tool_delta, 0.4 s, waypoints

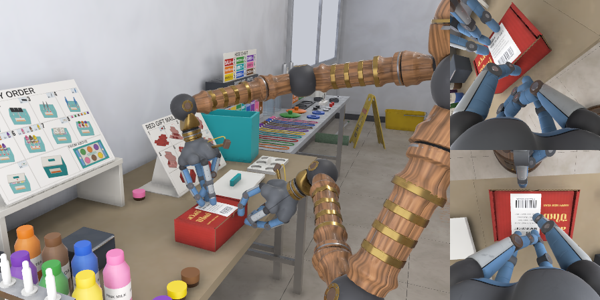R -44 505 1209, 29 95 -15, -92 23 -32, 0, tips 0 26 161, 32 5 190, -1 33 190, -33 8 190. L 69 564 1155, -68 64 35, 46 0 89, 0, tips 0 -35 115, 25 0 179, 1 7 139, -5 0 175. Base. Camera 1377, 0 29 96, 100 0 0

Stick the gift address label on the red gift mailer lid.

R519477517501501500500t500500499i500500500m500500499r482495499 L496500512500499500500t500501506i500500500m500507489r500500500 B500500500
